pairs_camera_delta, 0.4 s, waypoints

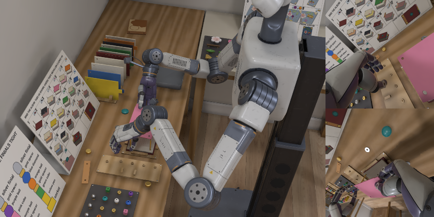R -91 -4 1832, -11 76 -64, -12 63 77, 0, tips 16 42 123, 22 55 125, 4 55 125, -13 54 121, -28 54 109. L -140 144 1687, -6 75 66, 98 15 -9, 31, tips 15 -24 125, 21 -70 126, 4 -70 126, -12 -70 122, -28 -72 110. Base. Camera 1325, 6 -75 -66

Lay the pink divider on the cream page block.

R: position x=-1 y=+11 z=+10 rotation rx=+0.7 ry=-1.2 rz=-2.3 thumb thumb_x=+0 thumb_y=+17 thumb_z=-8 index index_x=-1 index_y=-11 index_z=-4 middle middle_x=+0 middle_y=-4 middle_z=-2 ring ring_x=+0 ring_y=-1 ring_z=+0 little little_x=+0 little_y=+1 little_z=+0 | L: position x=+0 y=+0 z=+0 grip=-1 thumb thumb_x=+0 thumb_y=+0 thumb_z=+0 index index_x=+0 index_y=+1 index_z=+0 middle middle_x=+0 middle_y=+0 middle_z=+0 ring ring_x=+0 ring_y=+0 ring_z=+0 little little_x=+0 little_y=+0 little_z=+0 | base forward=+0 left=+0 turn_left=+0.0
